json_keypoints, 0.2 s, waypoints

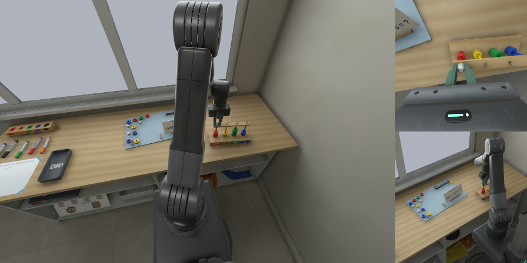R 469 -245 151, 0 0 -100, -11 -99 0, 19. Base. Head -11 49. Camera -91 -17 764, 64 -13 -76, -20 -98 0
{"arm": {"points": [469.3, -244.4, 271.2, 471.7, -225.8, 151.1, 467.3, -264.1, 151.3]}, "base": [0.0, 0.0, 0.000], "head": [-0.200, 0.854]}

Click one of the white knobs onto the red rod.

{"arm": {"points": [470.2, -244.4, 273.7, 472.4, -221.0, 153.7, 467.0, -268.1, 153.7]}, "base": [0.1, -0.1, -0.001], "head": [-0.197, 0.852]}
